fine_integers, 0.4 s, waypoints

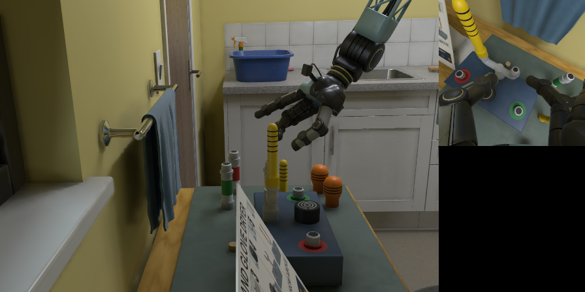R 690 0 266, 72 11 -68, 17 -98 3, 50, tips 0 -38 175, 30 124 157, 0 36 178, -30 122 159. Camera 1135 987 577, -25 -92 -29, -96 27 -3
69026,-29,26588,-28338,-2692,-12322,5036,0,-3758,17534,3034,12427,15713,0,3608,17799,-3034,12193,15950

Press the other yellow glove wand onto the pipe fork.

61484,-13620,19682,-27384,-4763,-11847,5056,0,-3771,17528,3034,12378,15777,0,3579,17795,-3034,12499,15642
